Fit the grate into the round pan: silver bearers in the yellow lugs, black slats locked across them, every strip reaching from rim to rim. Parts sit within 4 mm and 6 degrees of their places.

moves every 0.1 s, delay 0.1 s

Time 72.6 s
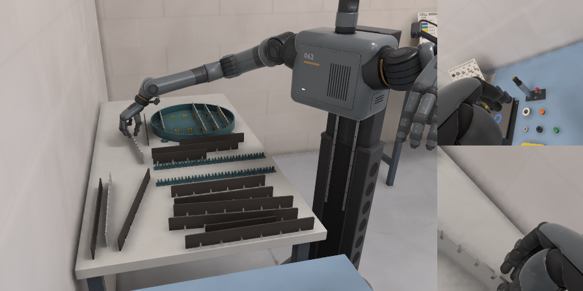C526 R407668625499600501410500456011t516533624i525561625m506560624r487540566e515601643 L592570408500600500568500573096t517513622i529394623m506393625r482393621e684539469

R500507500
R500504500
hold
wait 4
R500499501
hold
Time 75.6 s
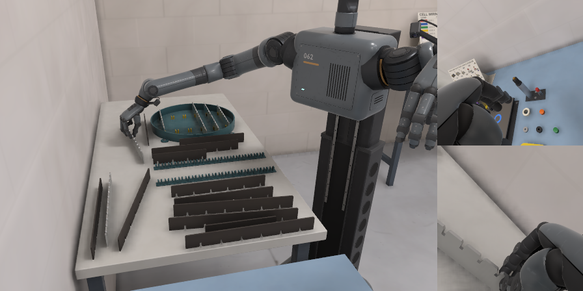C526 R407667626498600500410499455000t517540623i524555625m506554624r487542557e516601643 L592570408500600500568500573096t517513622i529394623m506393625r482393621e684539469

R502470500499498502500
R501471500499499502500
R500475500
R500484500
R500492500
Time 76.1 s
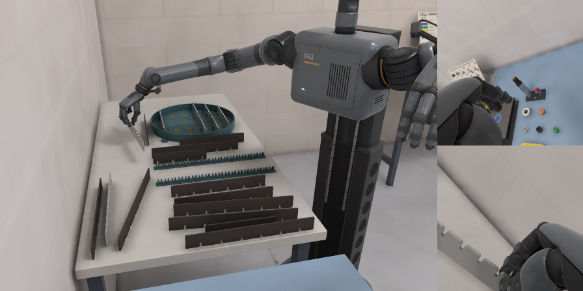C526 R407654625495600499411495454000t517540623i524555625m506554624r486542557e519596648 L592570408500600500568500573096t517513622i529394623m506393625r482393621e684539469

hold
hold
hold
hold
hold
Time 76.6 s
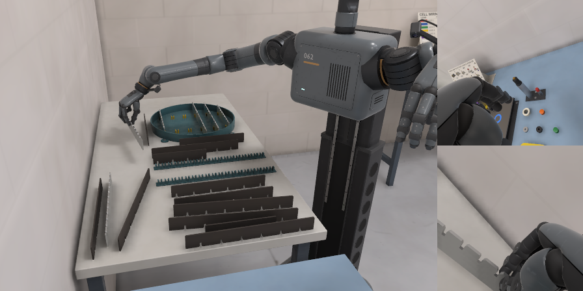C526 R407654625495600499411495454000t517540623i524555625m506554624r486542557e518595648 L592570408500600500568500573096t517513622i529394623m506393625r482393621e684539469

R501497499
hold
R501497500
hold
hold
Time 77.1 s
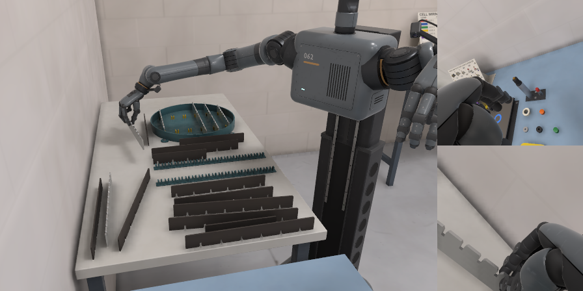C526 R407653625495600499411495454000t516540623i524555625m506554624r486542557e519595648 L592570408500600500568500573096t517513622i529394623m506393625r482393621e684539470

R505497504e504495505
R512497512e511495510
R523496523e522496516
R533496532499500501500e531497521
R538496537e538496522
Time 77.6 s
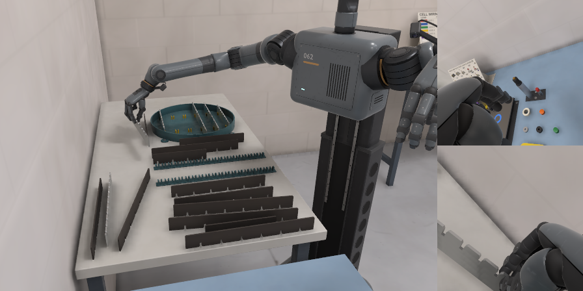C526 R414653632495600499411495454000t517540623i524555625m506554624r486542557e524594652 L592570407500600500568500573096t517513622i529394623m506393625r482393621e684538470

R540496539e538497519
R539496538e538498515
R539497537499501500500e538499512
R539497537499504500500t505527488i499483493m500488494e539499510
R540497538500506500500e540507505
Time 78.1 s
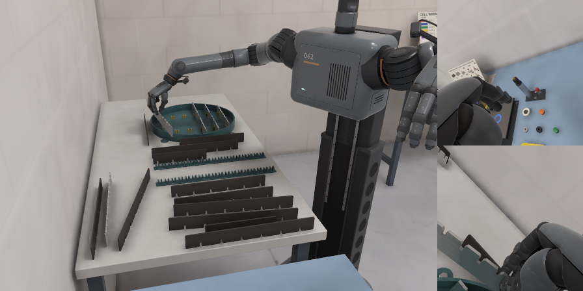C526 R435653652494600497411493455000t517540623i524555625m506554624r486542557e545593662 L592570408500600500568500573096t517513622i529394623m506393625r482393621e684538469

R540497538500507500500e541521497
R540498537500508500500e538529490
R539500536500508500500e534526488
R537501535499508500500e528521488
R528506526499506499500e519515490
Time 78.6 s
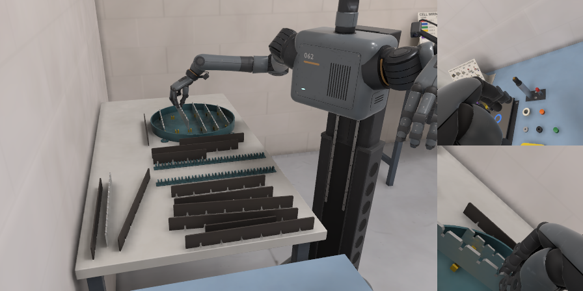C526 R456653673492600497406492468000t517540623i524555625m506554625r486542557e567603660 L592570408500600500568500573096t517513622i529394623m506393625r482393621e684538469

R515512513500503499500e508508494
R505511504e502503498
hold
hold
hold
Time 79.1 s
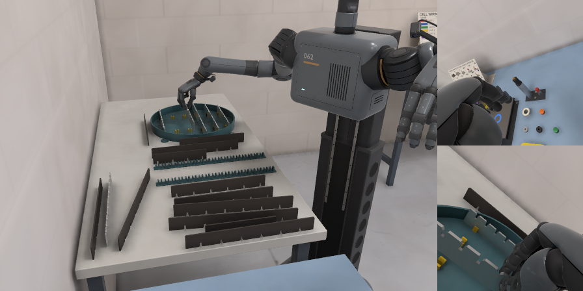C526 R462658678493600497404492472000t517540623i524555625m506554625r486542557e572608657 L592570408500600500568500573096t517513622i529394623m506393625r482393621e684539469

hold
R501500499
R500502499499501501500
R500504499
R500503500
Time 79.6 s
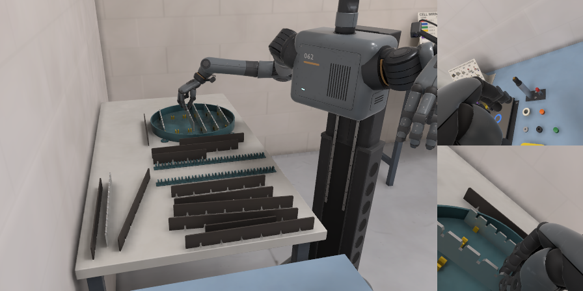C526 R462659678492600496404491473000t517540623i524555625m506554625r486542557e572608656 L592570408500600500568500573096t517513622i529394623m506393625r482393621e684539469

R500502500500501500500
R500502500
R501503500
R501503500
R500503499
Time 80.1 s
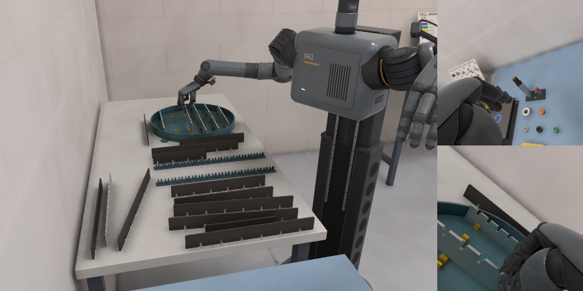C526 R462662678492600496404491474000t517540623i524555625m506554625r486542557e572609656 L592570408500600500568500573096t517513622i529394623m506393625r482393621e684539469

R500503499
R500502499
R500502500
R501502500
R501503499
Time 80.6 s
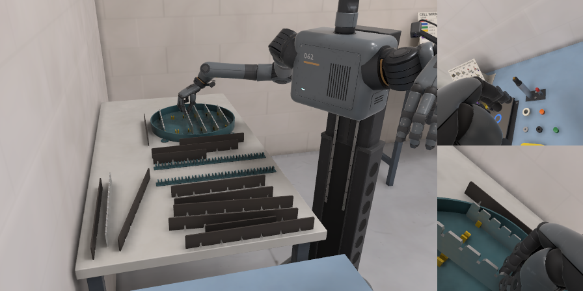C526 R462664678492600496404492474000t517540623i524555625m506554625r486542557e571610655 L592570408500600500568500573096t517513622i529394623m506393625r482393621e684539469

R500503499
R500503500
R501503500
R501503500
R501503500
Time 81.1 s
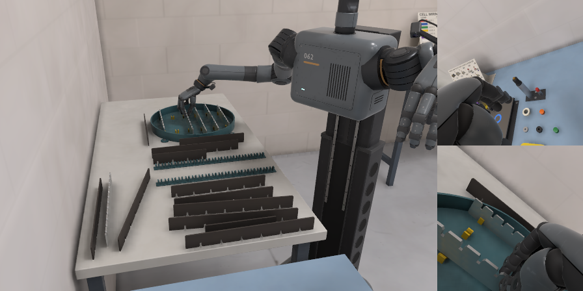C526 R462667678492600496404491474000t517540623i524555625m506554625r486542557e571611654 L592570408500600500568500573096t517513622i529394623m506393625r482393621e684539469

R501503499
R501503499
R500503499
R500502500
R500501500
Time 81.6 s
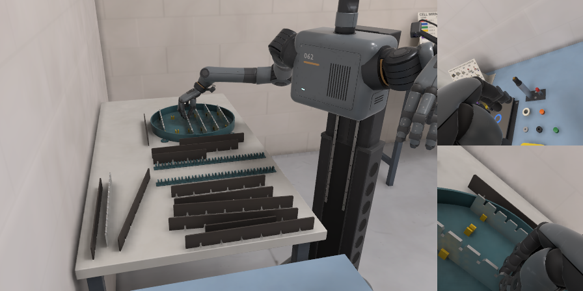C526 R462670678492600496404491474000t517540623i524555625m506554625r486542557e570612654 L592570408500600500568500573096t517513622i529394623m506393625r482393621e684539469

hold
R501499500
hold
R501501500t505524489i499485493m500489494
R500501499t502511496i499493497m500495498
Rt500499500i500501500m500501500
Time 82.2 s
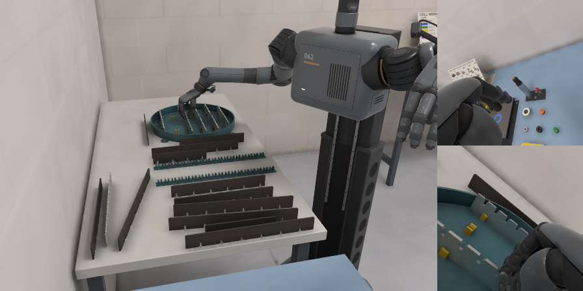C526 R462670678492600496404491474000t517540623i524555625m506554625r486542557e570612654 L592570408500600500568500573096t517513622i529394623m506393625r482393621e684539469

Ri500501500
Rt500499500i500502500m500502500
R500500500t500499500i500502500m500502500
Rt500497500i500504500m500504500
Rt500495500i500504500m500504500r500499504
Rr500499505
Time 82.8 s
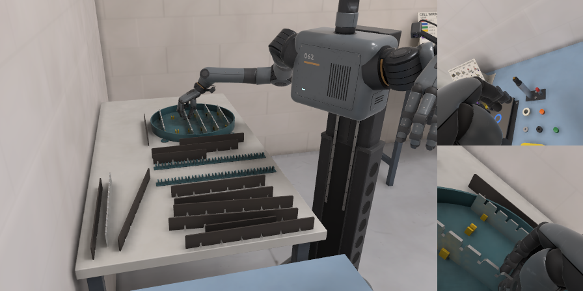C526 R462670678492600496404491474006t516536624i525559625m506559625r487542557e570613654 L592570408500600500568500573096t517513622i529394623m506393625r482393621e684539469

R499500500t500498500r500499505
Rr500499505
Rr500499505
R500500501
hold
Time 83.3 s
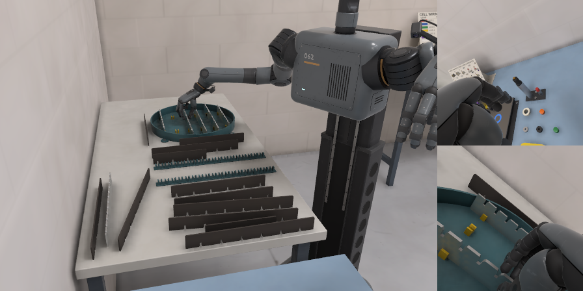C526 R461670678492600496404491474011t516533624i525561625m506561625r487540565e570613654 L592570408500600500568500573096t517513622i529394623m506393625r482393621e684539469

R500500500
R500498500
R500490500
R500481500
R500476499
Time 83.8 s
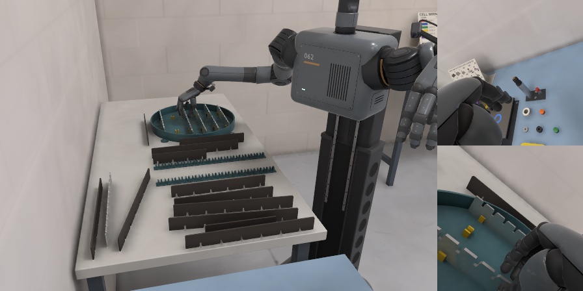C526 R461667678492600496404491474011t516533624i525561625m506561625r487540567e570612654 L592570408500600500568500573096t517513622i529394623m506393625r482393621e684539469

R499475497
R494477488
R488482475500500501500
R482490462
R479497453
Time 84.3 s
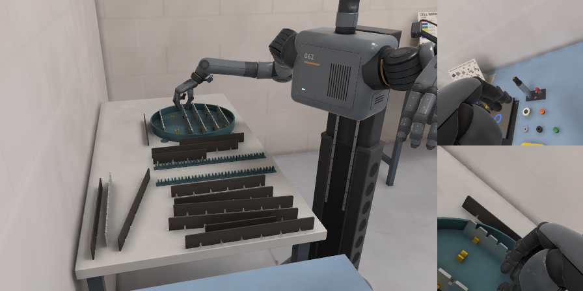C526 R458656670491600497404491474011t516533624i525561625m506561625r487540567e572609656 L592570408500600500568500573096t517513622i529394623m506393625r482393621e684539469

R478500450500500501500
R478501449
R479500450500500501500
R480500449
R481500449499500501500
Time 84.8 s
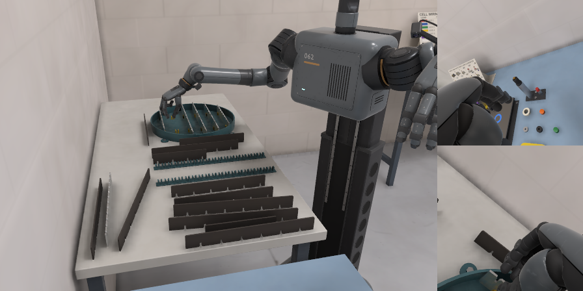C526 R447656646490599497404490474011t516533624i525561625m506561625r487540567e565614653 L592570408500600500568500573096t517513622i529394623m506393625r482393621e684539469

R481500449499500502500
R482500448
R483500448
R484501448500500501500
R484501447
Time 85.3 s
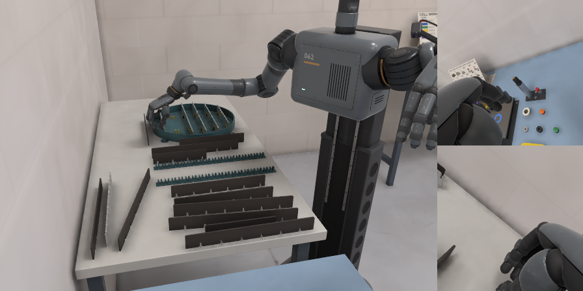C526 R436655614488599497404488475011t516533624i525561625m506561625r487540567e553622645 L592570408500600500568500573096t517513622i529394623m506393625r482393621e684539469

R485501447500500501500
R486500448
R487500447500499501500
R487500447
R488500446500500501500
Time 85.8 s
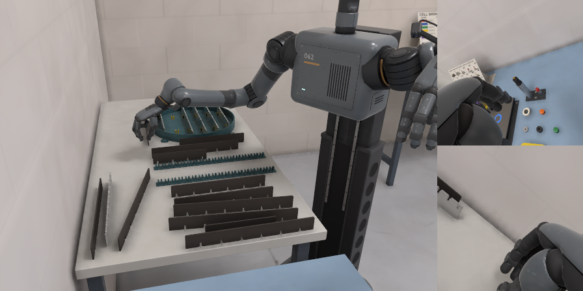C526 R428656585487599497404486474011t516533624i525561625m506561625r487540567e539629633 L592570408500600500568500573096t517513622i529394623m506393625r482393621e684539469

R488500447
R489500447
R489500446500500501500
R490500446
R491500446
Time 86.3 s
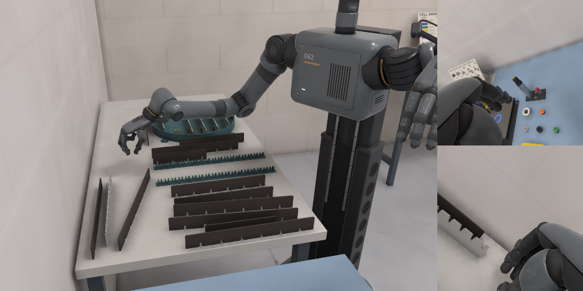C526 R421656556486599498404485475011t516533624i525561625m506561625r487540567e526633615 L592570408500600500568500573096t517513622i529394623m506393625r482393621e684539469

R491500446499499501500
R491500445499499502500
R492500446
R492500446500500501500
R492501446
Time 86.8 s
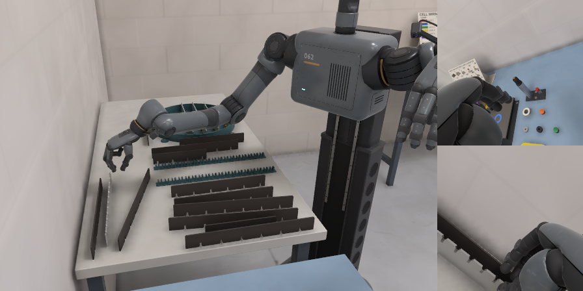C526 R416656529484599497405484475011t516533624i525561625m506561625r487540567e516631593 L592570408500600500568500573096t517513622i529394623m506393625r482393621e684539470

R493502448500500501500
R495506455
R497510467
R498515483
R499515496
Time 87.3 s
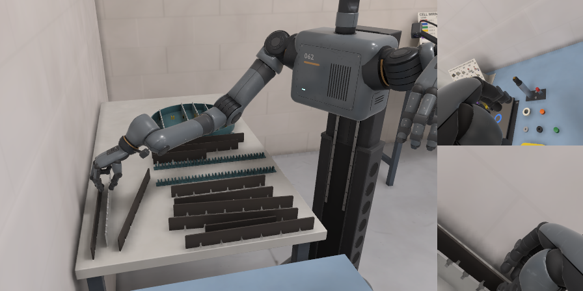C526 R412659503483599498405483475011t516533624i525561625m506561625r487540567e510623572 L592570407500600500568500573096t517513622i529394623m506393625r482393621e684539470

R500509501
hold
hold
hold
R501505502499500504500
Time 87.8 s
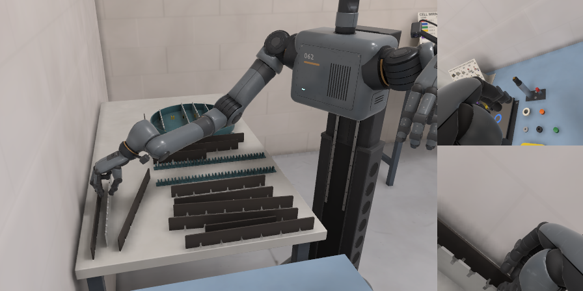C526 R412662503483598498405483475011t516533624i525561625m506561625r487540567e510623571 L592570408500600500568500573096t517513622i529394623m506393625r482393621e684539469

R501509503498500507500
R502511503498500506500
R502510502499500504500
R501511501
R500509500500500501500
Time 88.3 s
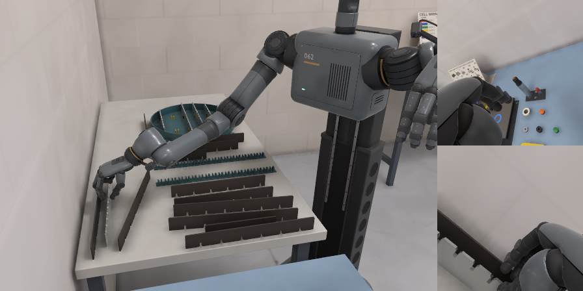C526 R412667504474597496407474475011t516533624i525561625m506561625r487540567e513626574 L592570408500600500568500573096t517513622i529394623m506393625r482393621e684539469

R500508500
R500507501
R500504501
R500501500
hold
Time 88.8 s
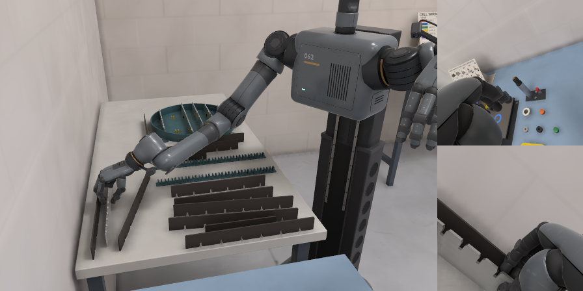C526 R412670504474596496407474475011t516533624i525561625m506561625r487540567e514627574 L592570408500600500568500573096t517513622i529394623m506393625r482393621e684539469

hold
Rt500506500i499493500m500494500
hold
Rt500506500i499492499m500494500
Ri500496499m500495499
Rt502511496i499493497m500495497r500500499
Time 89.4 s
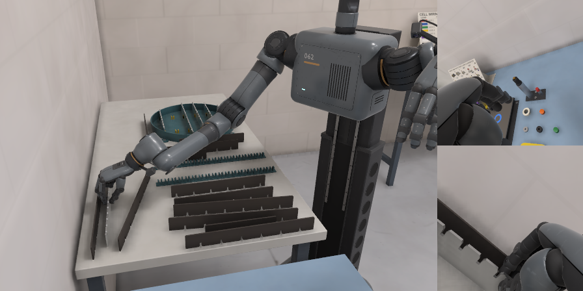C526 R412670504474596496407474475002t516537624i524556626m506556625r487540567e514627574 L592570408500600500568500573096t517513622i529394623m506393625r482393621e684539469

Rt503522491i499488495m500491495r500500497
Rt504529486i499485494m500488493
Ri499485494r500500497
Ri499484493m500487493r500500497
Ri499483493r500500497
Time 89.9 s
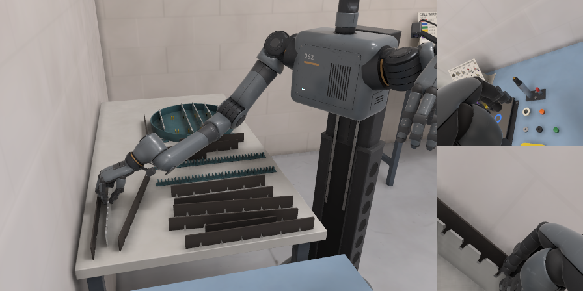C526 R412671504474596496407474475000t516540623i524554625m506554625r487540563e514627574 L592570408500600500568500573096t517513622i529394623m506393625r482393621e684539469

R500498500r500500497
R500495500500500499500
R499489500500500498500r500501497
R499480500501501497500
R500474500501501497500e492493501
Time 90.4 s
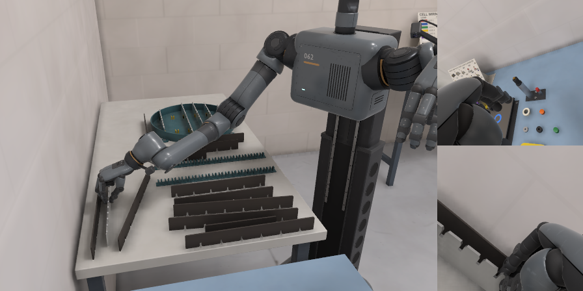C526 R412669504476597496406475476000t516539623i524554625m506554624r487541559e513626574 L592570407500600500568500573096t517513622i529394623m506393625r482393621e684539469

R500470500501500497500r500501499
R500472500500500497500
R500475500500500498500
R500483500
R500491500
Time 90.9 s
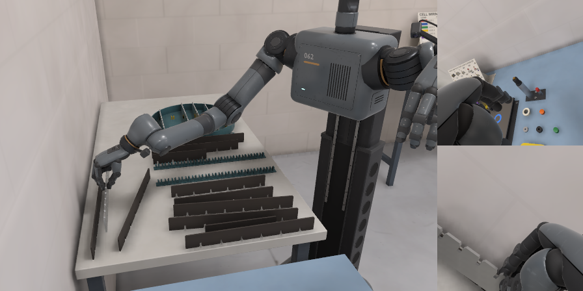C526 R412656504481598497405481476000t516539623i524554625m506554624r487542557e510623574 L592570408500600500568500573096t517513622i529394623m506393625r482393621e684538470

hold
R501498501
hold
hold
hold
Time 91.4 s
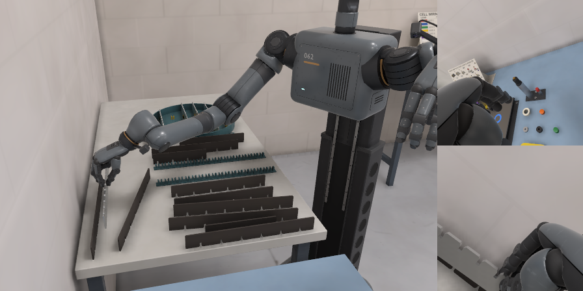C526 R412654504481598497405481476000t516539623i524554625m506554624r487542557e509623573 L592570408500600500568500573096t517513622i529394623m506393625r482393621e684538470

R502498511
R505497523
R507497538
R509497548
R510497554
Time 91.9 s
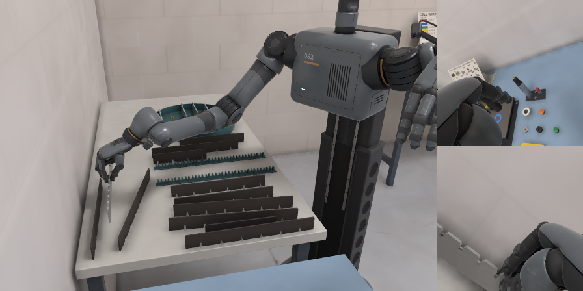C526 R414654513481598497405481476000t516539623i524554625m506554624r487542557e512627581 L592570407500600500568500573096t517513622i529394623m506393625r482393621e684538470

R511497555500500499500
R511498555
R511498555
R511498554
R510497555e519500541
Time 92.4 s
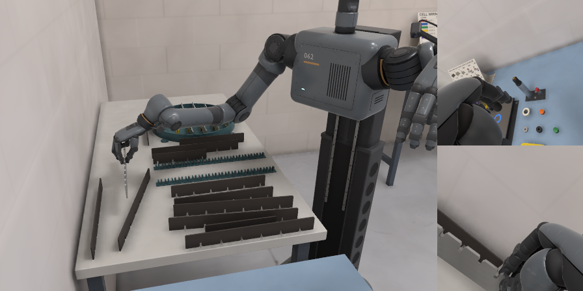C526 R419654539482598497405481476000t516539623i524554625m506554624r487542557e522633604 L592570408500600500568500573096t517513622i529394623m506393625r482393621e684538469

R511498555e520497541
R511498555
R511498555
R511498554500500499500
R511498554
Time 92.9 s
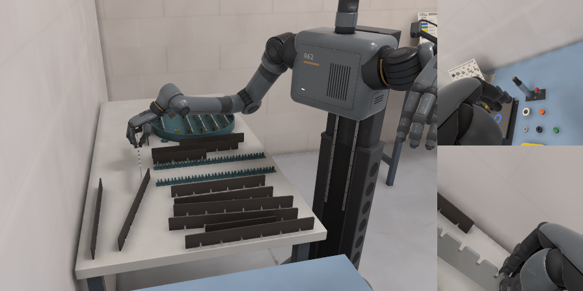C526 R426654572482598497405482475000t516539623i524554625m506554624r487542557e534632625 L592570408500600500568500573096t517513622i529394623m506393625r482393621e684539469

R511498553
R511498554500499500500
R511497554
R512498554
R512498553
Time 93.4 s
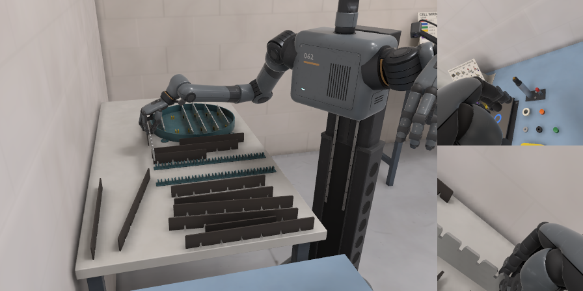C526 R432654601483598496405482474000t516539623i524554625m506554624r487542557e547626641 L592570408500600500568500573096t517513622i529394623m506393625r482393621e684539469

R511498554
R511498554501500499500
R512498553
R512498554
R512498554
